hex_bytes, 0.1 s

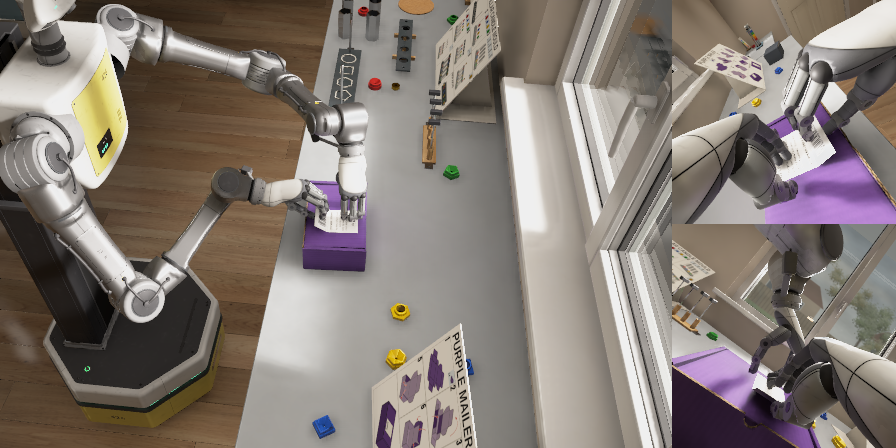R -25 1162 1091, 62 79 -3, 78 -62 -3, 19, tips 15 32 134, 25 67 135, 7 67 136, -11 67 131. L 48 1178 1116, -1 100 8, -13 -8 99, 30, tips 15 -27 134, 24 -73 135, 7 -74 135, -11 -75 131. Base. Camera 2056, 1 74 67, 100 -2 0

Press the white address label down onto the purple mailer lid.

800800800800800800D6580080E802800800800800800800800800800800800800800800800B2380080080080080080080080E80A800800800800800800
